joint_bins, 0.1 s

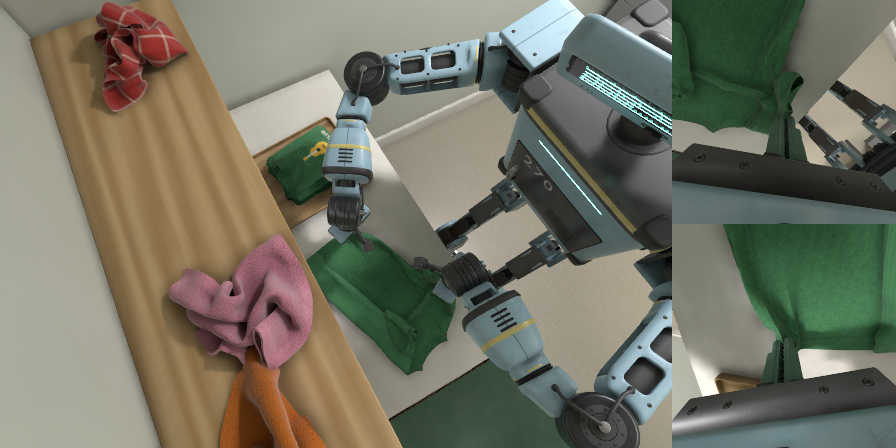R joints 95 36 -98 90 -96 82 -54, 468 -208 46, -19 -5 -98, 93 33 -19, 3. L joints 104 23 -104 114 -92 73 27, 333 41 100, -19 -7 -98, -88 -43 20, 2. Torso joints 450. Base. Camera 679 77 1044, -17 -30 -94, -88 47 0

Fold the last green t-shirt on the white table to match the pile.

129 123 128 120 133 133 123 2 129 130 131 121 135 130 114 1 128 128 128 128
